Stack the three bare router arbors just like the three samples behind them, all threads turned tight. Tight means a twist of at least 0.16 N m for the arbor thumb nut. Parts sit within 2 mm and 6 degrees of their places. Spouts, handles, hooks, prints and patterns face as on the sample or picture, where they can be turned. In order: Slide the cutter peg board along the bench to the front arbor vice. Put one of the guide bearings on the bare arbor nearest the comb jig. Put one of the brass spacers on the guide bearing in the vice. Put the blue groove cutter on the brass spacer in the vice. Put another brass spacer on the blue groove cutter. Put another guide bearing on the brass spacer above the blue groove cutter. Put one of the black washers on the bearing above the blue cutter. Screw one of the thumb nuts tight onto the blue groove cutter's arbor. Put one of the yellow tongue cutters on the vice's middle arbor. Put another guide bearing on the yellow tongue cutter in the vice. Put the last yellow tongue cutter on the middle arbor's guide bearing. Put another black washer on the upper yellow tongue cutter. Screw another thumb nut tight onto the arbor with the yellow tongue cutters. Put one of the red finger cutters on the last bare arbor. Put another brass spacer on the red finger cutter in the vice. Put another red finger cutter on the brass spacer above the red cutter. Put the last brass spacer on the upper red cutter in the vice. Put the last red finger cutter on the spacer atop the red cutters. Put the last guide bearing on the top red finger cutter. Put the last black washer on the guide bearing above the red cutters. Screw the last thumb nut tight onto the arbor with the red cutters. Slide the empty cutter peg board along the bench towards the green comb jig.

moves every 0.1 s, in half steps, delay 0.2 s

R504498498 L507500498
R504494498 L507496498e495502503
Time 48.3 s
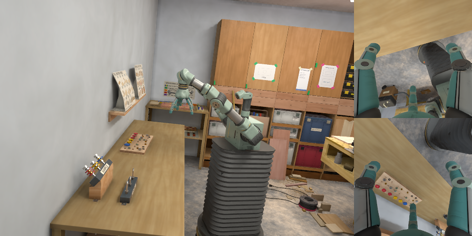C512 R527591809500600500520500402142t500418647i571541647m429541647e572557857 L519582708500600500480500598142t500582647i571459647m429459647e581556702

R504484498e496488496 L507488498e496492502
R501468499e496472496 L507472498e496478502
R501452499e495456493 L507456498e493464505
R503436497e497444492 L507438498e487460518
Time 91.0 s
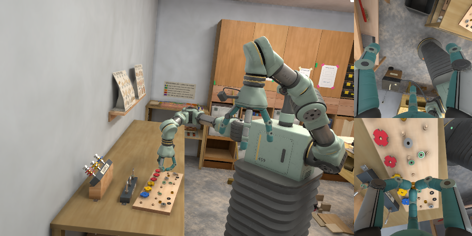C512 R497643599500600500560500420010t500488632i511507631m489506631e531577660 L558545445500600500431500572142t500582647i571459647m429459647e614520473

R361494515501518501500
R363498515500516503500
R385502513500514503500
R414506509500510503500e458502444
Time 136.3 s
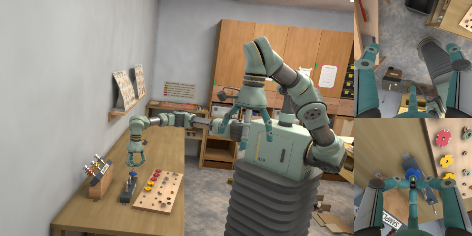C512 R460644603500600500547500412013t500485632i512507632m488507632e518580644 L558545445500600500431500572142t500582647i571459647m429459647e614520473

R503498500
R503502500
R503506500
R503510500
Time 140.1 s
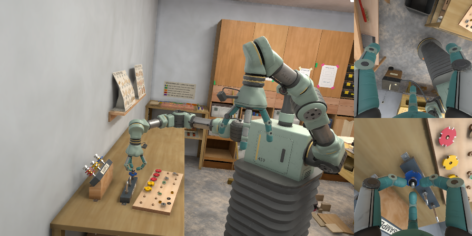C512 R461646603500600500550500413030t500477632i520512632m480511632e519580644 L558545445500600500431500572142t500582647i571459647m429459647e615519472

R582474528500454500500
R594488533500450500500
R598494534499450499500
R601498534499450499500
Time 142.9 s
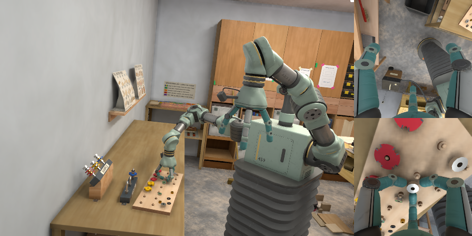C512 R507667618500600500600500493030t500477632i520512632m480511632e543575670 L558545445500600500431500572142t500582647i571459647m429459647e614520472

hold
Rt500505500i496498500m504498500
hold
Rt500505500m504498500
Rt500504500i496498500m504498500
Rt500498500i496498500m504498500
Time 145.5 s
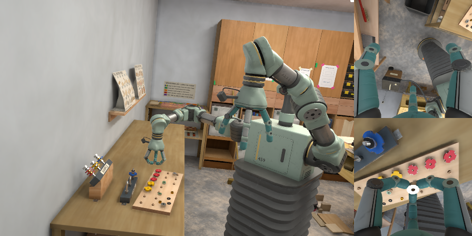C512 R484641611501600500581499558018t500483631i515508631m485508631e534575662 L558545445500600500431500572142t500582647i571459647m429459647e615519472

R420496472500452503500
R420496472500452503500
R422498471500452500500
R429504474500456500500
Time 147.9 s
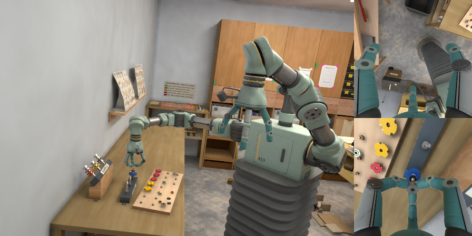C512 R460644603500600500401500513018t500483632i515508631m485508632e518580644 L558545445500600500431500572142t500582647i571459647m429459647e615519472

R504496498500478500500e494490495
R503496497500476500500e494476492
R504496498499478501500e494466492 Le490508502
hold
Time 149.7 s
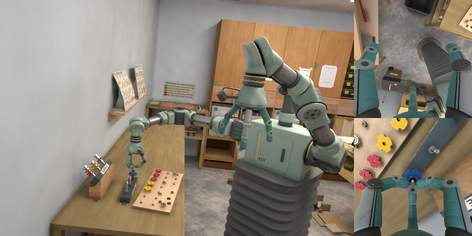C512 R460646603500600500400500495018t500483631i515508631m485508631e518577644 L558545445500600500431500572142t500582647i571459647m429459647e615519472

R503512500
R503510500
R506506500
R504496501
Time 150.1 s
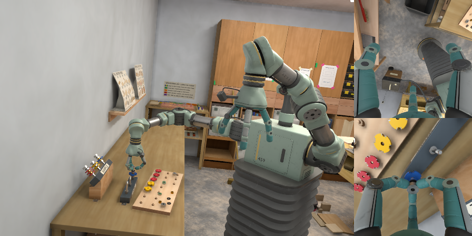C512 R460649603500600500400500495018t500483631i515508631m485508631e518577643 L558545445500600500431500572142t500582647i571459647m429459647e615519472

hold
hold
hold
hold
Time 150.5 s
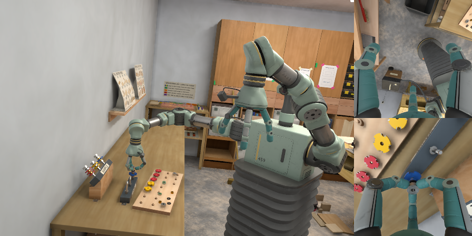C512 R460649603500600500400500495018t500483631i515508631m485508631e518577643 L558545445500600500431500572142t500582647i571459647m429459647e614520472

hold
R504496501500544500500t500508495i489494492m513492491
R504496501500590500500t500512492i484491488m517490487
R504496501500630500500m518489486
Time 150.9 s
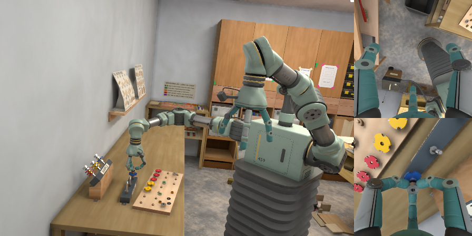C512 R460649603500600500400500504018t500483631i515508631m485508631e518577643 L558545445500600500431500572142t500582647i571459647m429459647e615519472

R504496501500646500500
R504496501501652501500
R504496501500652500500
R504496501500654500500i483493488
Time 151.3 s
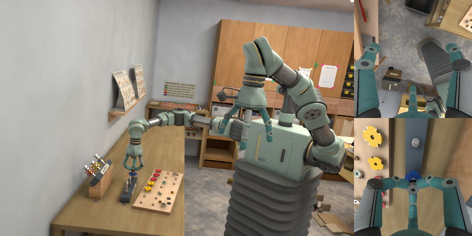C512 R460649603500600500430500572017t500484631i515507631m486508631e518578643 L558545445500600500431500572142t500582647i571459647m429459647e615519472

R504496501500654500500
R504496501500654500500
R504496501501654501500
R504496501501654501500
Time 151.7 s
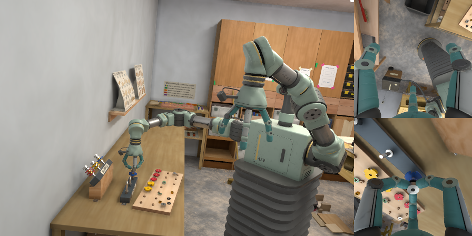C512 R460649603500600500494500600017t500484631i515507631m486508631e518579643 L558545445500600500431500572142t500582647i571459647m429459647e615519472

R504496501501654501500e494500495
R506496500500654500500
R506496500499654501500
R504496498499654501500
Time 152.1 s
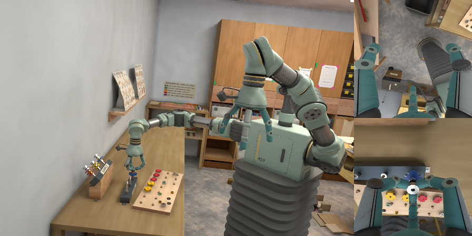C512 R460649603500600500576500565017t500484631i515507631m486508631e518579643 L558545445500600500431500572142t500582647i571459647m429459647e615519472

R504496498500654500500
R504496498500654500500
R504496498500654500500
R504496498500652500500
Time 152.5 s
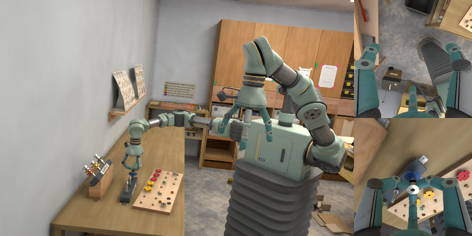C512 R460649603500600500600500499017t500484631i515507631m486508631e518579644 L558545445500600500431500572142t500582647i571459647m429459647e615519472

R503496500500652500500
R503496500500654500500i483494488m516488486e495500493
R503496500500654500500
R503496500500654500500
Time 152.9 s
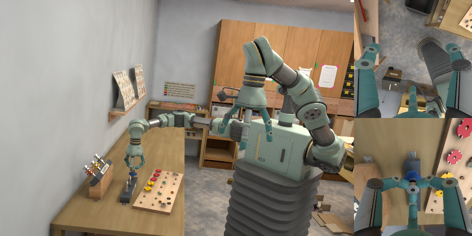C512 R460649603500600500568500427017t500484631i515507631m485508631e518580644 L558545445500600500431500572142t500582647i571459647m429459647e615519472

R503496500500654500500
R503496500500654500500
R503496500501654501500
R503496500501654501500
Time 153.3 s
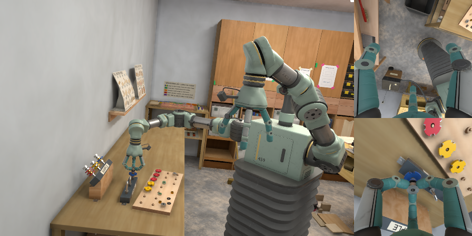C512 R460649603500600500482500402017t500484631i514508631m485507631e518580644 L558545445500600500431500572142t500582647i571459647m429459647e615519472

R503496500500646500500
R503496500500614500500
R503496500500576500500
R503496500500544500500
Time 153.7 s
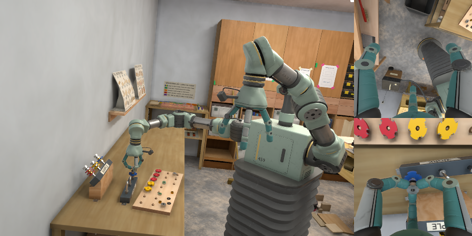C512 R460649603500600500425500434017t500484631i514508631m485507631e518581644 L558545445500600500431500572142t500582647i571459647m429459647e615519472

R503496500500528500500
R503496500500524500500
R503496500500522500500
R504496501499520501500
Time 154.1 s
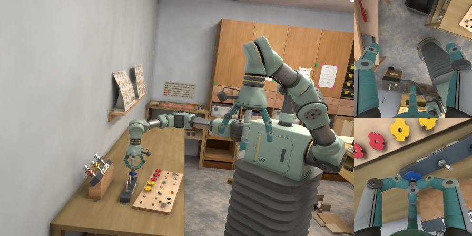C512 R460649603500600500413500451017t500484631i514508631m485507631e518581643 L558545445500600500431500572142t500582647i571459647m429459647e615519472

R504496501499520501500
R504496501500520500500
R503496500500520500500
R503496497500520500500e495512490
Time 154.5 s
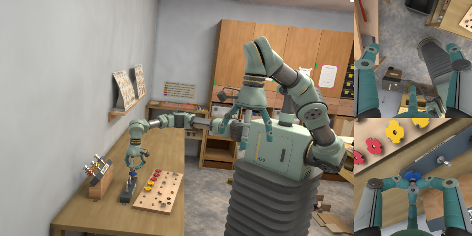C512 R460649603500600500408500461017t500484631i514508631m485507631e518581644 L558545445500600500431500572142t500582647i571459647m429459647e615519472

R503496500500520500500e499528492
R503494497501520501500e499542492
R501494499501520501500e501552490
R503496500500520500500e504556490
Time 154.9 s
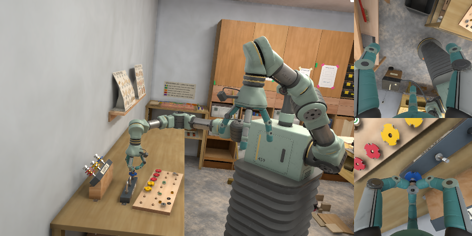C512 R460649603500600500404500471017t500484631i514508631m485507631e518584644 L558545445500600500431500572142t500582647i571459647m429459647e614520473

R503496503
hold
R503496503499504501500i484493489m518490486
hold
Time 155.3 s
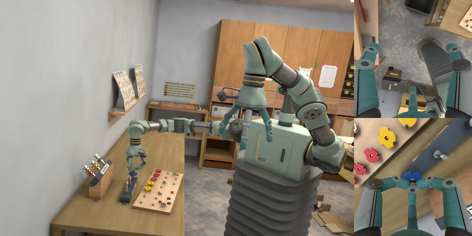C512 R460649603501600500402501480017t500484631i514508631m484507631e519590643 L558545445500600500431500572142t500582647i571459647m429459647e615519472

hold
hold
Rt500508495i489495493m513492492
Rt500502499i497499499m503498499
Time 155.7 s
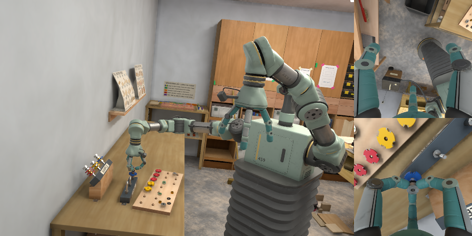C512 R460649603500600500402500480017t500484631i514508631m485507631e519591643 L558545445500600500431500572142t500582647i571459647m429459647e615519472

Rt500499500i501500500m499500500
Rt500498500i501501500m498501500
Rt500497499i502502499m498501499
Rt500497499i502502499m497501499
Rt500497500m498501500
Ri502501500
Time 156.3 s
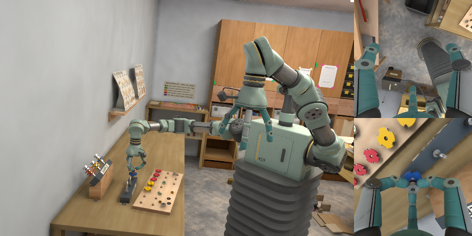C512 R460649603500600500402500480024t500480631i517509631m482509631e519590643 L558545445500600500431500572142t500582647i571459647m429459647e615519472

R506496500500486500500i501500500
R506496500500446500500i501501501m499501501
R504496498500402500500t500499501i501501501m499502501
R503496500500368500500i502501501
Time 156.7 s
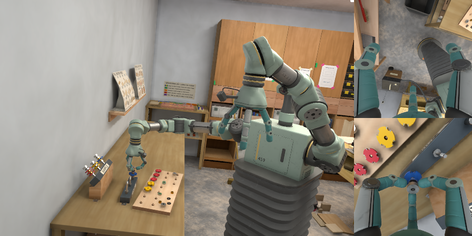C512 R460649603500600500403500477027t500478631i518510631m481509631e519590643 L558545445500600500431500572142t500582647i571459647m429459647e615519472

R503496500500352500500t500499501
R504496501500348500500i501501501
R504496501500346500500
R504496501500346500500
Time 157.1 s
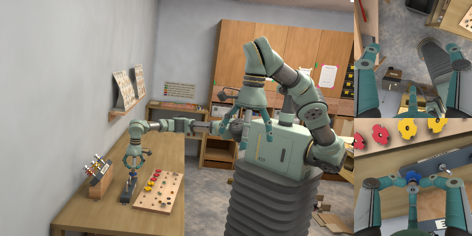C512 R460649603500600500446500416030t500477632i520511632m480511632e519589643 L558545445500600500431500572142t500582647i571459647m429459647e615519472

R503494500500346500500
R503496500500346500500
R503496500500344500500
R503496500500344500500
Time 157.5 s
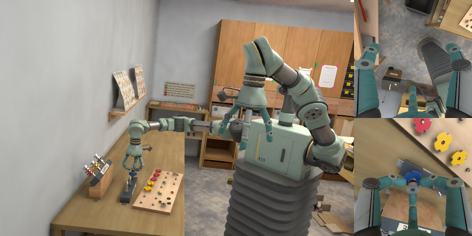C512 R460649603500600500524500403031t500477632i520512633m480511632e519587643 L558545445500600500431500572142t500582647i571459647m429459647e615519472

R503496500499344501500
R503496500499346501500
R504496501500346500500
R506496500500346500500
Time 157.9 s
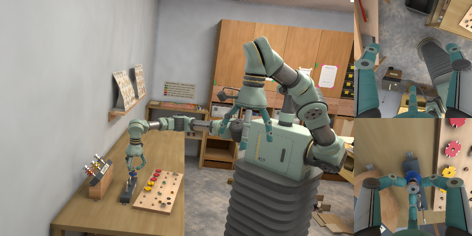C512 R460649603500600500588500453031t500477632i520512633m480511632e519586644 L558545445500600500431500572142t500582647i571459647m429459647e615519472

R506496500500344500500
R503496500500344500500
R503494500499344501500
R503496500500346500500
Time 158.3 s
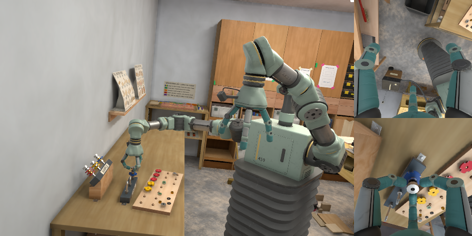C512 R460649603500600500597500523031t500477632i520512633m480511632e519585644 L558545445500600500431500572142t500582647i571459647m429459647e615519472

R503494500500346500500
R504496501500346500500
R503496500500346500500
R504496501500344500500
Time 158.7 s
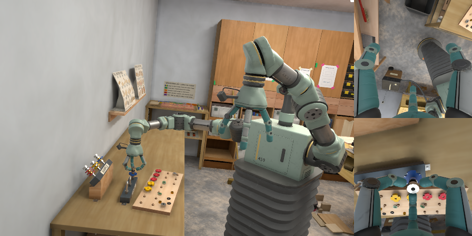C512 R460648603500600500540500592031t500477632i520512633m480511632e518585644 L558545445500600500431500572142t500582647i571459647m429459647e615519472

R503496500500344500500
R503496500500344500500
R503496500500346500500
R504496501500346500500
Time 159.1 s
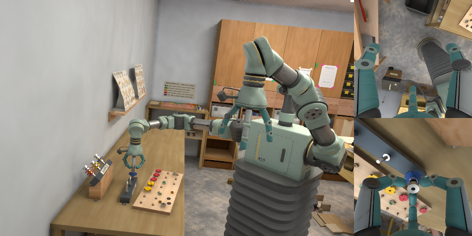C512 R460648603500600500460500591031t500477632i520512633m480511632e518584644 L558545445500600500431500572142t500582647i571459647m429459647e615519472

R504496501500356500500
R504496501500388500500
R503496500500422500500
R503496500500448500500
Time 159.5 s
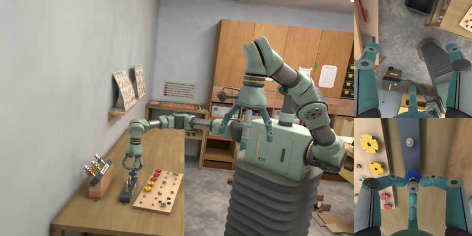C512 R460648603500600501410500544031t500477632i520512633m480511632e519583644 L558545445500600500431500572142t500582647i571459647m429459647e615519472

R503496500500460500500
R503496500500466500500
R503496500500466500500
R503496500500466500500e493492493
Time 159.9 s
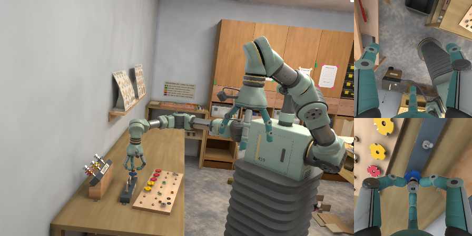C512 R460648603500600500401500514031t500477632i520512633m480511632e519583644 L558545445500600500431500572142t500582647i571459647m429459647e615519472

R504496498500470500500e493480493
R503496500500478500500e491470492
hold
hold
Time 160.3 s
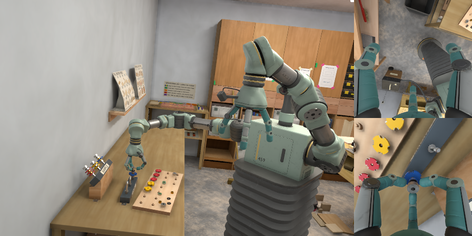C512 R460648603500600500400500497031t500477632i520512633m480511632e518581644 L558545445500600500431500572142t500582647i571459647m429459647e615519472

hold
hold
hold
Rt500501500i499499500
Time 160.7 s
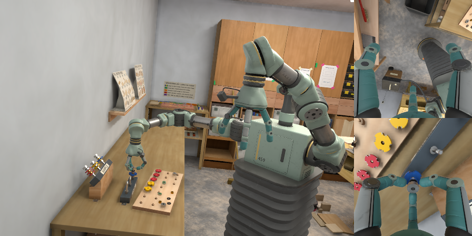C512 R460648603500600500400500493031t500477632i520512633m480511632e518579643 L558545445500600500431500572142t500582647i571459647m429459647e615519472

Rt500505500i496497500m504498500
hold
Rt500504500i496498500m504498500
Rt500503500i495498500m504498500
Rt500503500i499500500m504498500
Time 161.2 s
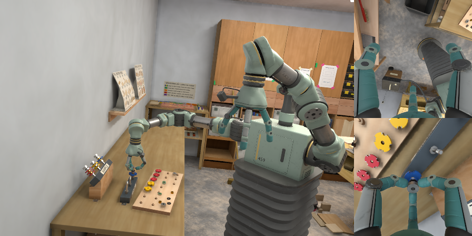C512 R460648603500600500400500493021t500482633i516509633m484509633e518579643 L558545445500600500431500572142t500582647i571459647m429459647e615519472

Rt500501498i496497497m504498497
Rt500507495i488493491m511494492
Rt500511492i482490486m517490486
R504496501500528500500t500509495i486492490m513492491
R504494501500572500500t500508495
R504494501499614501500
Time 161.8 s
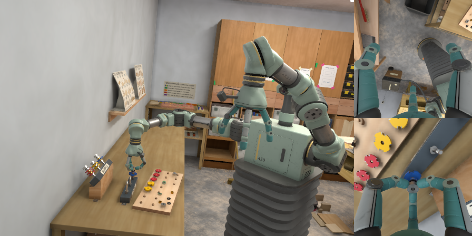C512 R460649603500600500400500495018t500483631i515508632m486508631e518579643 L558545445500600500431500572142t500582647i571459647m429459647e615519472

R504494501499638501500t500509494i486493490m513492490
R506494500499650501500t500510494i484492489m514491489
R506494500500652500500t500512492i483491487m516490487
R506494500500654500500i482490486m517489486
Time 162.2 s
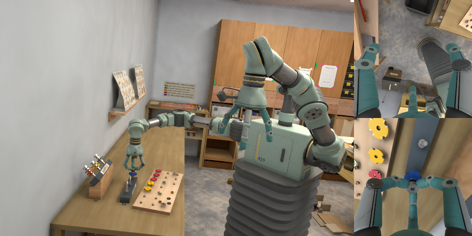C512 R460649603500600500412500548018t500483631i515508632m486508631e518579644 L558545445500600500431500572142t500582647i571459647m429459647e615519472

R504494498500654500500
R504494498500654500500m516489487e493500493
R504494498500654500500
R504494498501654501500
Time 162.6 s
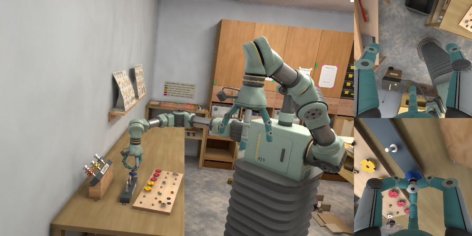C512 R460649603500600500475500597017t500483631i515508632m487509631e518580644 L558545445500600500431500572142t500582647i571459647m429459647e615519472

R503494500501654501500
R503494500501652501500
R503494500500654500500
R503494500500654500500
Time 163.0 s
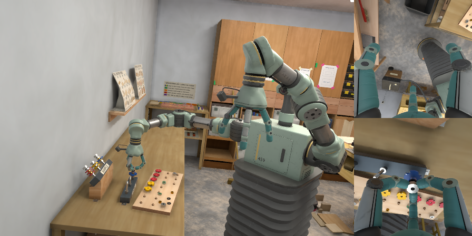C512 R460649603500600500562500579017t500483631i515508632m487509631e518580644 L558545445500600500431500572142t500582647i571459647m429459647e615519472

R503494500500654500500
R503494500501654501500
R503494500501654501500
R503494500500654500500m515488487
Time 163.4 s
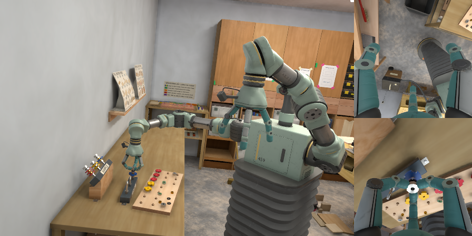C512 R460649603500600500600500509017t500483631i514508632m487509631e518581644 L558545445500600500431500572142t500582647i571459647m429459647e615519472

R503494500499654501500e494500495
R501494501499654501500
R501494501500654500500
R503494503500654500500
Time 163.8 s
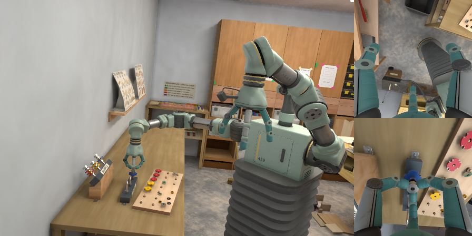C512 R460649603500600500581500441017t500483631i514508632m487508631e518581644 L558545445500600500431500572142t500582647i571459647m429459647e615519472

R504494501500654500500
R504494501500654500500
R504496501500654500500
R504494501500654500500
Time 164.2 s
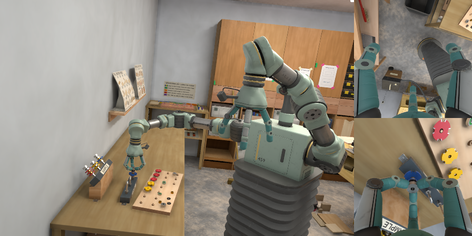C512 R460649603500600500512500401017t500483631i514508632m487508631e518582644 L558545445500600500431500572142t500582647i571459647m429459647e615519472

R504494501500652500500
R504494501500628500500
R504494501500590500500
R504494501500554500500
